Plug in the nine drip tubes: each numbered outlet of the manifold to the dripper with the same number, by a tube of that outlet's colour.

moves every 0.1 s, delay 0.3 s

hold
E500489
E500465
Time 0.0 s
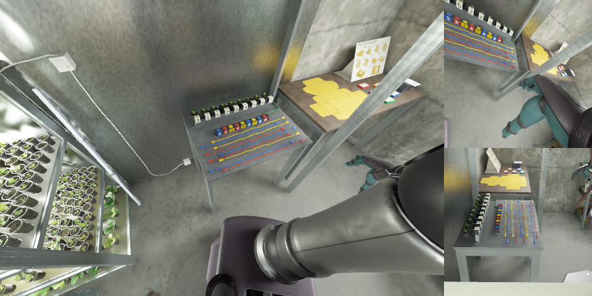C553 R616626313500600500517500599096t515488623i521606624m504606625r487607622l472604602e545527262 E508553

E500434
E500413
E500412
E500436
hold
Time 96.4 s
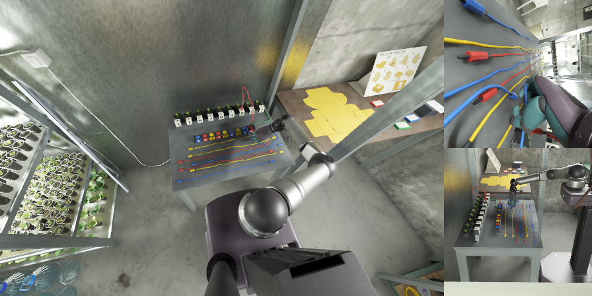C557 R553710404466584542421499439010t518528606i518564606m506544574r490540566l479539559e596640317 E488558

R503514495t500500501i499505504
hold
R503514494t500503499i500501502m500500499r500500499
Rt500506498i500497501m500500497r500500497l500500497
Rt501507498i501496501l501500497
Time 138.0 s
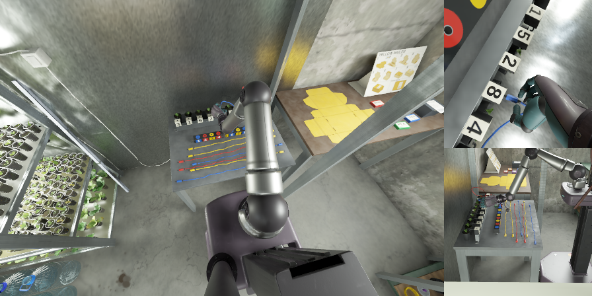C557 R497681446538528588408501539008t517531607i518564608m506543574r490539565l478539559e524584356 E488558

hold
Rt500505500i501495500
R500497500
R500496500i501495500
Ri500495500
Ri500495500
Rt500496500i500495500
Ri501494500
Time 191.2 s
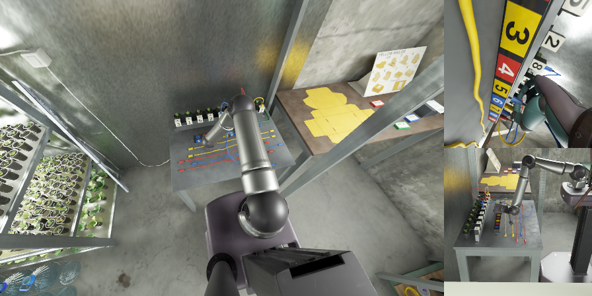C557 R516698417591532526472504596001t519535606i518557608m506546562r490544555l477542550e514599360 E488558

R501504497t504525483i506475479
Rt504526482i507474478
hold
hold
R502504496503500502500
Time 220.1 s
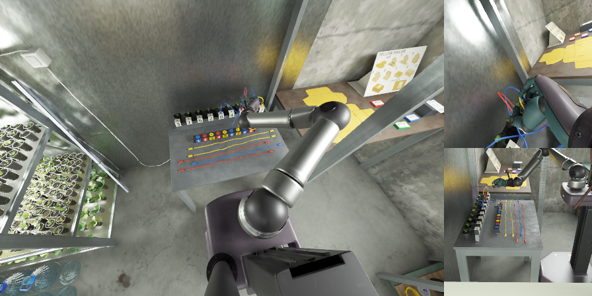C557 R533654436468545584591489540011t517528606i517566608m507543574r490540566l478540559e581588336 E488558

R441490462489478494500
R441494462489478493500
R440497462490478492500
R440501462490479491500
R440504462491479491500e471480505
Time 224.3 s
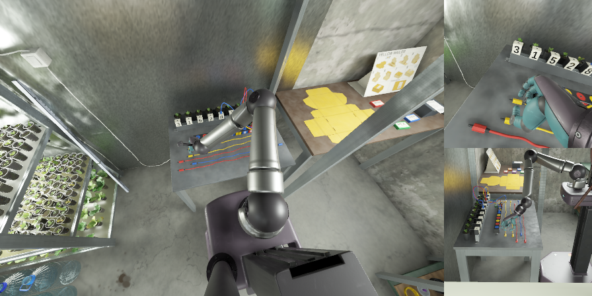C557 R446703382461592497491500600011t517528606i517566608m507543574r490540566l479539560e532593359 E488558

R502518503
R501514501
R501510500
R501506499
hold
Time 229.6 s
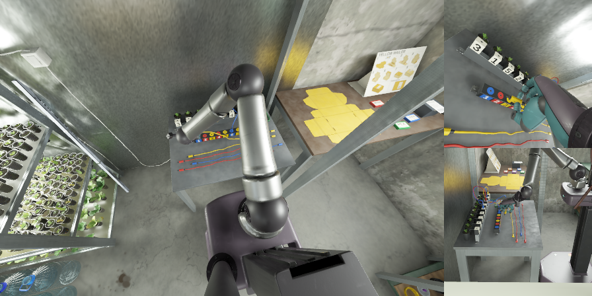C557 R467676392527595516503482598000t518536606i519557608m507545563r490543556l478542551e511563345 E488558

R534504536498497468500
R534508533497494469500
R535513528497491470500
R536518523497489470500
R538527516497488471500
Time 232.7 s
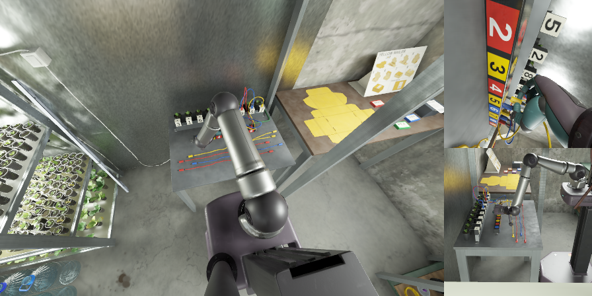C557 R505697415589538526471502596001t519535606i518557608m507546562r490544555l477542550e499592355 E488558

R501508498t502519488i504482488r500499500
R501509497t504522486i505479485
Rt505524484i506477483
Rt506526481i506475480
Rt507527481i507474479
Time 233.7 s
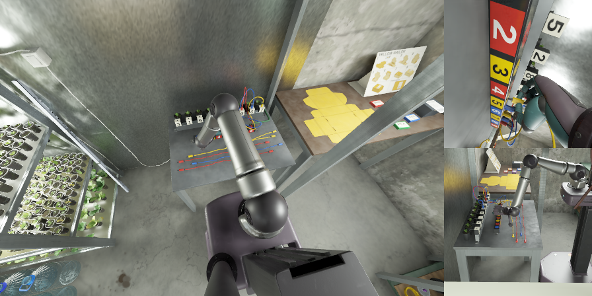C557 R505698416588539526471501596000t514536605i518557608m507545563r490543556l478542551e498594356 E488558

hold
R501507494
hold
hold
hold
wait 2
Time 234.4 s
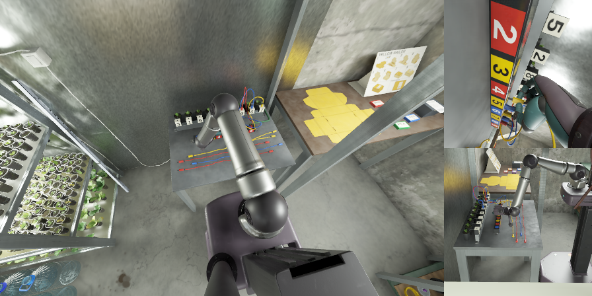C557 R505698416588539526471501596000t514537605i518558608m507545563r490543556l478542551e498594356 E488558

R501504496
R501501497
R501499498
R501496499
R500494500
R500492500
R500492501t505525481i506475480
R501495500t503521485i505478484m500501499r500501499l500501499
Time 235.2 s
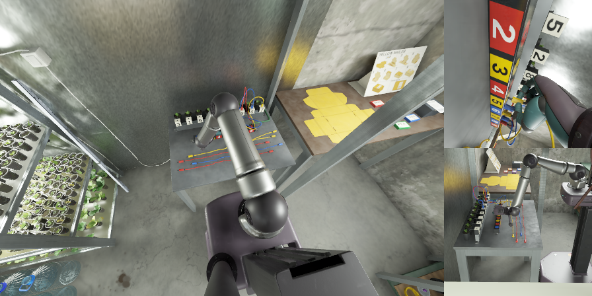C557 R505697415588539526471502596000t516537606i518557608m507545563r490543556l478542551e499593355 E488558

Rt503517489i504482488m500501498r500501498l500501498
Rt502513492i503485491
Rt502512493i503486492l501500500
Rm500500501r500500501
hold
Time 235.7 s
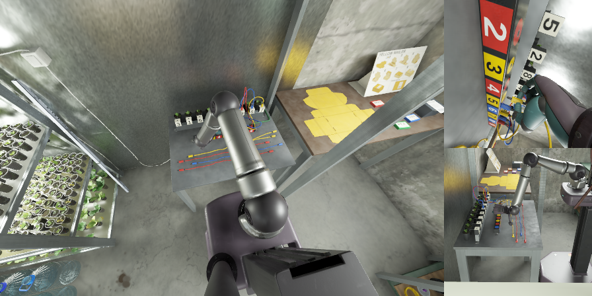C557 R505695415588539526471502596000t516536606i519557608m507545562r490543555l478542550e499591355 E488558

hold
R502500499503500500500
R502501498506500500500
R503502497508500500500
R502503497507500500500
R503504498505500500500
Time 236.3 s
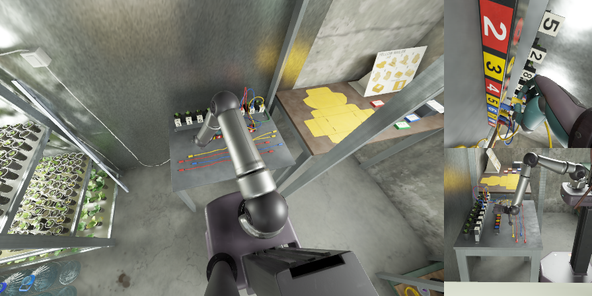C557 R505695415589539526471502596001t516535606i518557608m507546562r490544555l478543550e499591355 E488558

R502505499
R502505499
R501505499
R501505499
R501506498t501515491i503485491m500499501l500499501
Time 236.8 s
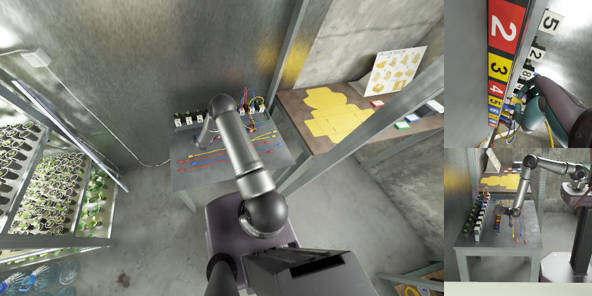C557 R505696415589536529471494596001t516535606i518557608m507546562r490544555l478543550e497595355 E488558

R501507498t502518490i504483489
R501507497t503520487i504480486
R501507497t504522485i505478484
Rt506524483i506476481
Rt506526481i506474479
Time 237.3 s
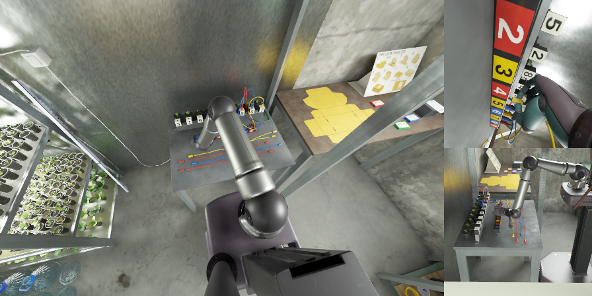C557 R505698415589536529471493596001t515535605i519557608m507545562r490544555l478542550e496597355 E488558

R500504497
hold
hold
R500502496503499502500
R500501495506499504500
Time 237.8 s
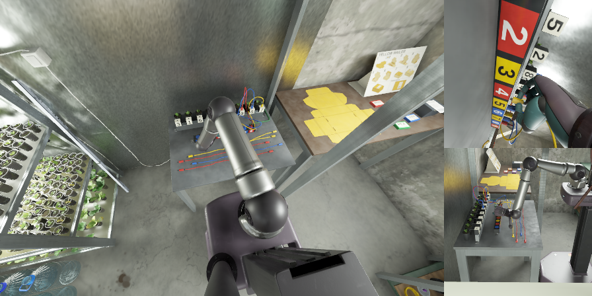C557 R505699415589536529471493596000t515536605i518557608m507545563r490544555l478542551e496597355 E488558

R500501495506498504500
R500501496504499503500
R500503496
R500505497
R500507496
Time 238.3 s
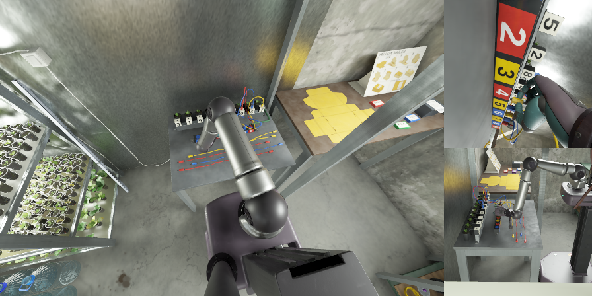C557 R505699415587537532471487595000t515537605i518558608m507545563r490544555l478542551e496598355 E488558

R501510495
R501512494
R501514494
R502515493
R502516493
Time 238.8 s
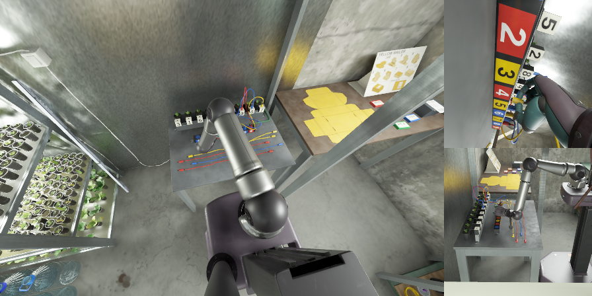C557 R505699415587537533471485594000t514537605i518558608m507545563r490544555l478542551e495599355 E488558

hold
hold
hold
hold
R502505497t506512493i504483491e504502502
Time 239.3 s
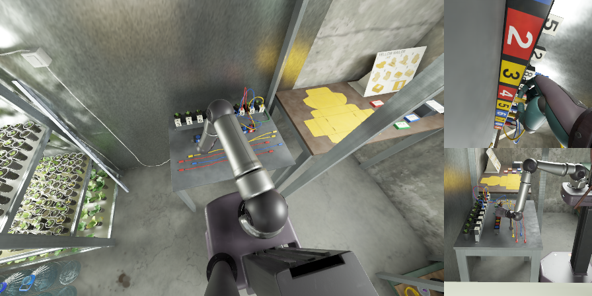C557 R505701415587537533471483594000t511539604i518560608m507545563r490544555l478542551e495600356 E488558

R501498501t501500500i500499500
R501493502t500498500i500502500
R502489502t500496500i500504500
R502486502t502493501i500504499m500499503r500499502l500499501
R502484502t505493502m500499507r500497504l501497503
R501485502t506496502i500500499m500498507r500498506l501498505
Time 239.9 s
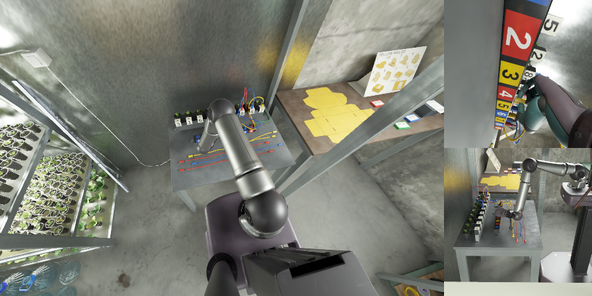C557 R505701414587538533471485594000t510538604i518561609m507545563r490544555l478542551e496599356 E488558

R501486502i500499500m500500506r500499504
R501490501t503500501m499500505
Rr500500502l500501503
hold
Rr500500502l500500502
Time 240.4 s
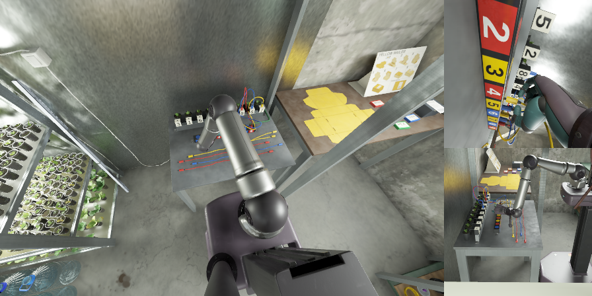C557 R505695415587537533471486594008t516530606i518564608m507543570r490541561l478539555e497595355 E488558

Rr500500502l500500501
Rm500500501r500500502
Rl501500501
Rr500499501
Rr500499501
Rl500499501
Rt500505500i500495500
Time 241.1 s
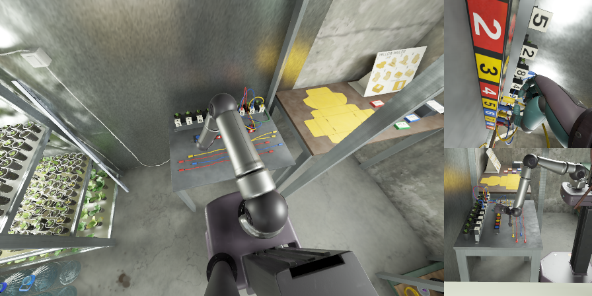C557 R505694416587537533471486595008t517530607i518564608m506543574r490541565l478540559e497594355 E488558

R501501499
R501501498i500494500
Ri501494500
Rt500501500i501494500
R501500499t500497500i501494500
Rt500499499i500498499
Rt501504498i501496497m500501499r500500499l501501499
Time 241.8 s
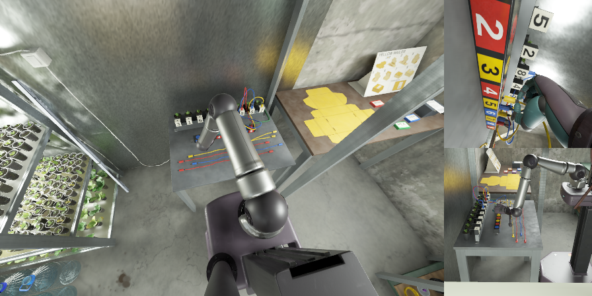C557 R505695415587537533471486595000t517535607i519557609m506543574r490540566l478539560e497594355 E488558

R502501499t501506497i501495496m500500497r500500497l501500497
R502503499t501504498i501496498
R502505498t501504499m500500497r500500497l501500497
R502506498t501504499m500500497r500500497l501500497
R502508497t501505498i500495497m500500497
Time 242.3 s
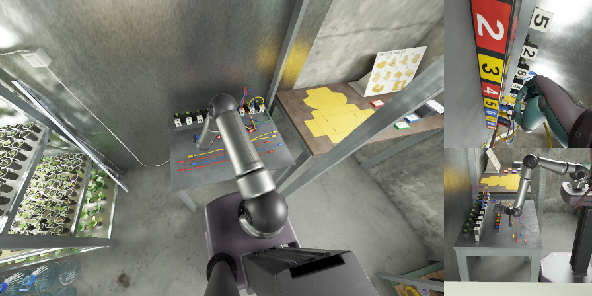C557 R505695415587537533471486595000t517536605i519553607m506543572r490540564l479539558e497594355 E488558

R503509497t502506498i501493497m500500497r500500497l500500498
R503511496t503507498i501492496m500500497r500501497l500500498
R503512496t504507497m500500497l500500498
R503514495t504508497i502491495m500500497r500501498l500501498
R503515495m500500497
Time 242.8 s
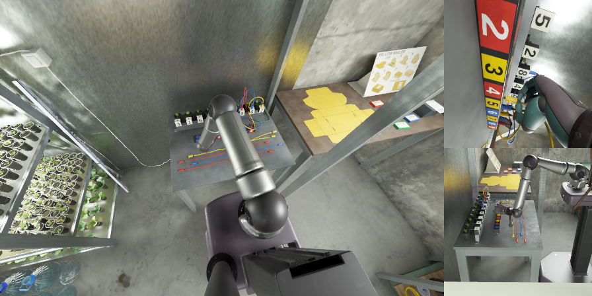C557 R505696415587537533471485594000t515536605i519553607m506543568r490540560l479539555e497595355 E488558

R503515495i502490495m500501498r499501498
Rl500501499
hold
Rm500501499r500502499l500501499
hold
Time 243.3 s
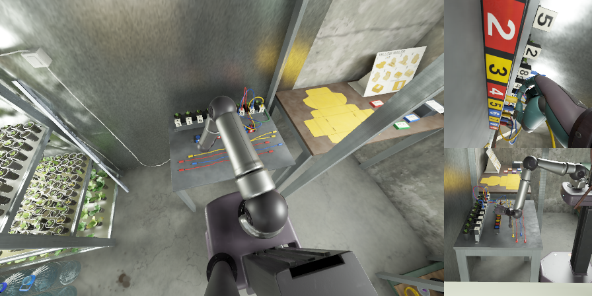C557 R506697416587537533471484594000t515538604i521554608m506544564r490541557l479540552e497597356 E488558

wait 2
R501504497t505505498i502491495m500500501r500500501l500500501
R501499500t504499500i500499498m500499505r500499502l500500503
R500498501t504492502i499508500m500498510r500498505l501498507
R499497500t503490503i498511500m500500508r500498508l500499505
R491491496t502490503i498511501m500500506r500498507
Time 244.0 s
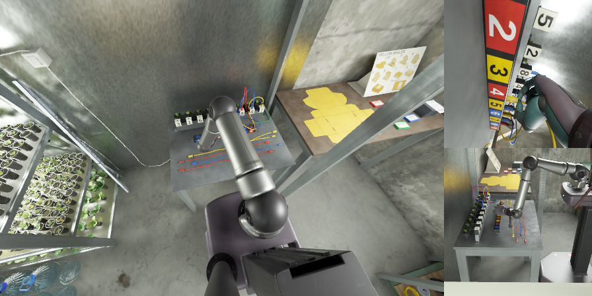C557 R506697416587538533471484594000t514538605i519554608m506545563r490543556l478541551e497597356 E488558

R484481492t501494501i499505500l500500502
R481465488501499501500t500499499m500500502r500500502
R484450488501499502500
R498438491503498505500m500500501r500500501l501500501e515444486
R513433494504498507500e527438483
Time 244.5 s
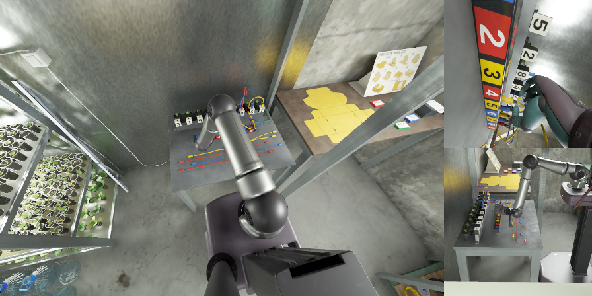C557 R504695415587538533471486595013t518527607i517566608m506544573r490540565l478540557e496594354 E488558

R529435498504497510500
R541440500504496512500l500499501
R552448502504495513500
R560457503503495513500
R567466504501494512500
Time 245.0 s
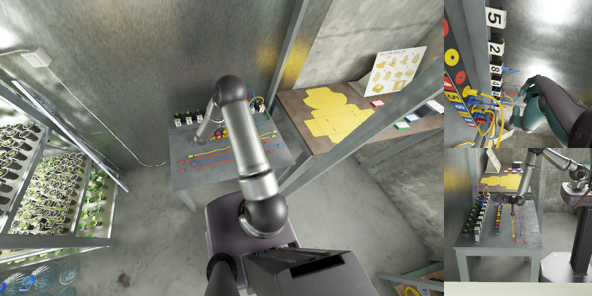C557 R504670412582543537469479593012t518528606i517566608m506544574r490540566l479540559e502573348 E488558

R570474504499494511500e553464474
R572481504497494510500e553471475
R574487505495494509500e553477476
R574494505494494509500e551484478
R574499505493494509500e551490480
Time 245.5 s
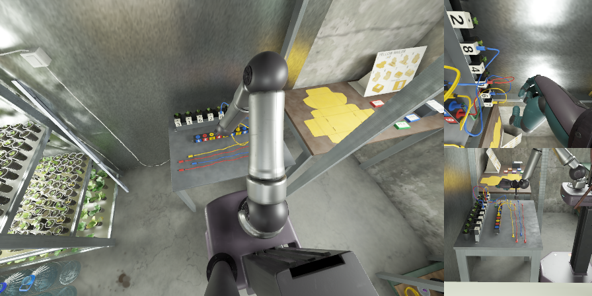C557 R528655414570555545466471589012t518528606i517566608m506544574r490540566l479539560e521552337 E488558

R574506505491494508500e552497484
R573511505490494507500
R571519505487494506500
R567526505485495506500
R562535505484495505500
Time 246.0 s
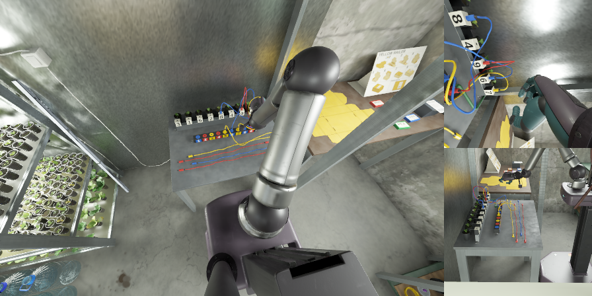C557 R553654415560566545463474589012t518528606i517566608m506544574r490540566l479539560e541546328 E488558

R556543505484496504500
R548552504485497503500
R540556504487497502500
R529554502490498501500
R520548501
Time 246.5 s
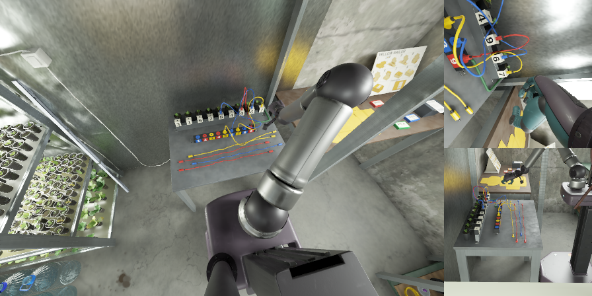C557 R579666417551579534458488590012t518528606i517566608m506544574r490540566l479539560e562553326 E488558

R511536500497500500500
R505526500499500500500
R502516500e508515504
R501509499e506510501
R500506499
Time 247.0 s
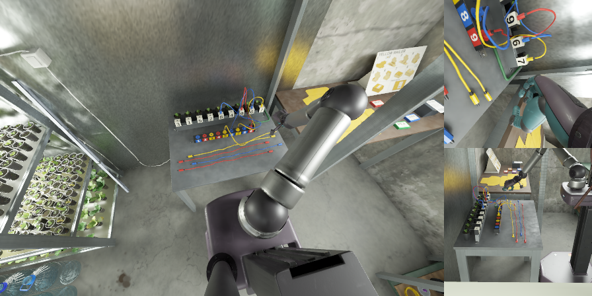C557 R591687417549584524456500590012t518528606i517566608m506544574r490540566l479539560e575569331 E488558

R500503499
hold
hold
hold
hold
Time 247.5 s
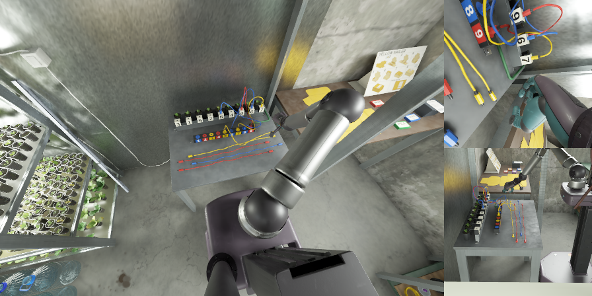C557 R592691418549584524456500590012t518528606i517566608m506544574r490540566l479539560e577573332 E488558

hold
hold
R499500499
R498499499
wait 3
R498509500
R496520501500501500500
R494533502500502500500
R493540503500503500500
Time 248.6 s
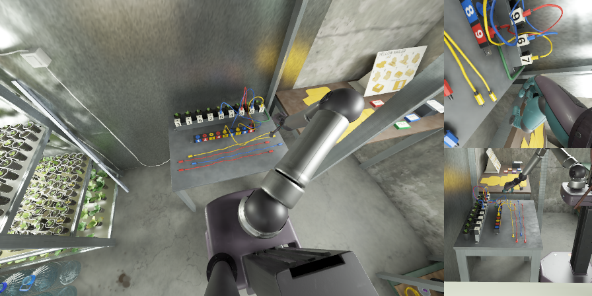C557 R592692418549584524456500590012t518528606i517566608m506544574r490540566l479539560e576573332 E488558

R494539502
R495534501
R497526500
R499520499
R499515499
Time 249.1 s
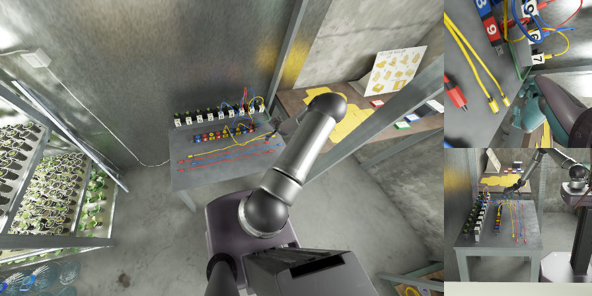C557 R590705419549584523458500591012t518528606i517566608m506544574r490540566l479539560e575582339 E488558

R500511499
R500507499
hold
R499502498
hold
